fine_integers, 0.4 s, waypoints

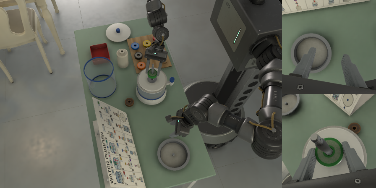R 498 8 920, 32 55 -77, 87 -50 0, 50. L 497 348 941, 32 -13 -94, -38 -92 0, 50. Camera 750 748 2077, -12 -47 -87, -97 25 0
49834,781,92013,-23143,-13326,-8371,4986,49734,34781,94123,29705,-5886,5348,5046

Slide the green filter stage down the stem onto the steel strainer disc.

49782,769,87943,-23120,-13314,-8401,3903,49697,34761,94172,29703,-5890,5351,5046
